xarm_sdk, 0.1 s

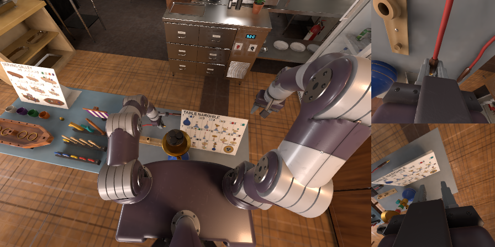R 381 -317 478, 13 -5 -99, -37 -93 0, 40. L 505 204 79, -1 -21 -98, 100 -10 1, 21. Base. Camera 8 2 1012, 49 2 -87, 4 -100 0
right.set_servo_cartesian([380.7, -316.6, 478.2, -179.9, -7.9, -21.6])
right.set_gripper_position(359)
left.set_servo_cartesian([505.2, 204.1, 79.4, 179.4, 12.3, 84.4])
left.set_gripper_position(186)
base.move(0.0, 0.0, 0.0)

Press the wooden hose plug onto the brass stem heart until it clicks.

right.set_servo_cartesian([381.0, -316.1, 478.2, -179.9, -7.9, -21.6])
left.set_servo_cartesian([505.1, 237.4, 98.7, 179.8, 12.0, 84.4])
left.set_gripper_position(6)
